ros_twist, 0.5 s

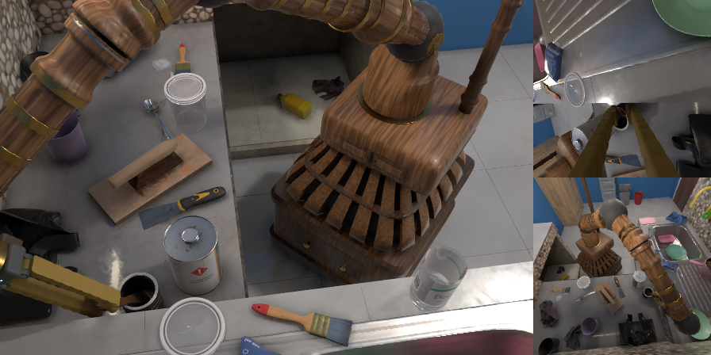R 959 -129 826, -38 37 -85, 58 -62 -53, 19. Camera 1087 348 1701, -49 -37 -79, -60 80 0

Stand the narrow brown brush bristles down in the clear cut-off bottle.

twist: {linear: {x: 0.002, y: 0.000, z: 0.013}, angular: {x: 0.01, y: 0.00, z: 0.00}}
gripper: {position: 0.000}
